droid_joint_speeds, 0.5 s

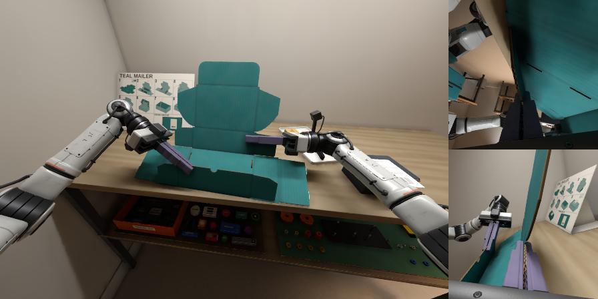R joints 68 23 -55 53 -37 67 -60, 610 11 113, 1 100 -4, 93 -2 -37, 2. L joints 59 44 -35 77 -62 101 -47, 478 182 68, -20 -81 -55, 95 -2 -31, 2. Torso joints 196. Base. Head 10 34. Camera 158 16 365, 82 15 -55, 18 -98 0

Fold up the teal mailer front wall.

[-0.01, 0.01, 0.01, 0.02, 0.00, -0.01, -0.02, 1.00, -0.10, 0.09, 0.07, 0.20, -0.02, -0.12, -0.07, 1.00, 0.000, 0.000, 0.000, 0.000, 0.00, 0.00]
